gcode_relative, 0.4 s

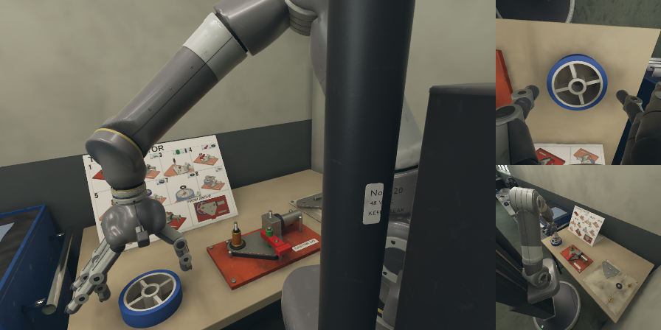R 211 450 66, -1 2 -100, -39 92 2, 137, tips 0 -82 176, 30 125 157, 0 79 178, -30 123 159. Base. Camera -244 256 435, 95 -7 -31, -9 -99 -6

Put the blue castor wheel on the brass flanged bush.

G91 G1 X0.6 Y-0.6 Z-32.9 A0.0 B0.0 C0.0 S137.5
